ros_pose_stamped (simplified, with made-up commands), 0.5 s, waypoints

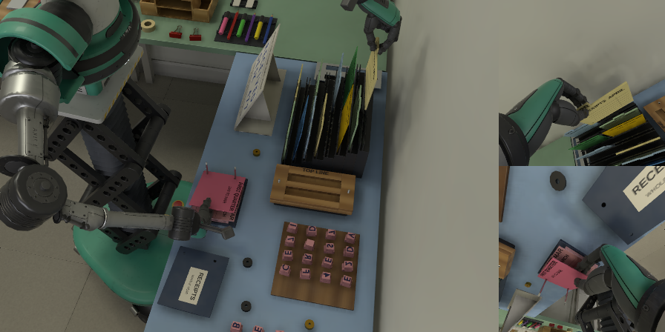R 342 -192 59, -4 95 -30, -6 -30 -95, 9, tips 14 33 125, 25 56 127, 7 58 125, -10 43 57, -22 42 51. L 679 153 377, 1 0 -100, -100 -6 -1, 0, tips 15 -40 124, 24 -54 125, 7 -53 126, -10 -41 57, -22 -41 52. Base. Camera 630 -882 1184, -15 59 -79, 97 25 0
right_pose: {position: {x: 0.3416, y: -0.1919, z: 0.0587}, orientation: {x: -0.807, y: 0.015, z: 0.033, w: 0.590}}
right_gripper: {position: 0.0086}
right_thumb: {thumb_x: 0.0142, thumb_y: 0.0333, thumb_z: 0.1246}
right_index: {index_x: 0.0245, index_y: 0.0560, index_z: 0.1272}
right_middle: {middle_x: 0.0066, middle_y: 0.0577, middle_z: 0.1255}
right_ring: {ring_x: -0.0101, ring_y: 0.0426, ring_z: 0.0567}
right_little: {little_x: -0.0218, little_y: 0.0416, little_z: 0.0514}
left_pose: {position: {x: 0.6794, y: 0.1526, z: 0.3768}, orientation: {x: -0.727, y: 0.686, z: -0.002, w: 0.003}}
left_gripper: {position: 0.0000}
left_thumb: {thumb_x: 0.0151, thumb_y: -0.0395, thumb_z: 0.1242}
left_index: {index_x: 0.0237, index_y: -0.0543, index_z: 0.1254}
left_middle: {middle_x: 0.0066, middle_y: -0.0534, middle_z: 0.1255}
left_ring: {ring_x: -0.0097, ring_y: -0.0415, ring_z: 0.0573}
left_little: {little_x: -0.0216, little_y: -0.0409, little_z: 0.0522}
base: {forward: 0.0000, left: 0.0000, turn_left: 0.000}

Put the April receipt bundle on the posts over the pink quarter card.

right_pose: {position: {x: 0.3696, y: -0.1915, z: 0.0933}, orientation: {x: -0.782, y: -0.066, z: -0.040, w: 0.619}}
right_gripper: {position: 0.0199}
right_thumb: {thumb_x: 0.0152, thumb_y: 0.0293, thumb_z: 0.1247}
right_index: {index_x: 0.0235, index_y: 0.0650, index_z: 0.1262}
right_middle: {middle_x: 0.0066, middle_y: 0.0634, middle_z: 0.1255}
right_ring: {ring_x: -0.0100, ring_y: 0.0406, ring_z: 0.0647}
right_little: {little_x: -0.0216, little_y: 0.0398, little_z: 0.0577}
left_pose: {position: {x: 0.5847, y: 0.0852, z: 0.3767}, orientation: {x: -0.721, y: 0.672, z: 0.111, w: -0.123}}
left_thumb: {thumb_x: 0.0167, thumb_y: -0.0525, thumb_z: 0.1198}
left_index: {index_x: 0.0227, index_y: -0.0482, index_z: 0.1223}
left_middle: {middle_x: 0.0059, middle_y: -0.0469, middle_z: 0.1217}
left_ring: {ring_x: -0.0107, ring_y: -0.0425, ring_z: 0.0563}
left_little: {little_x: -0.0213, little_y: -0.0410, little_z: 0.0519}
base: {forward: 0.0000, left: -0.0004, turn_left: -0.001}
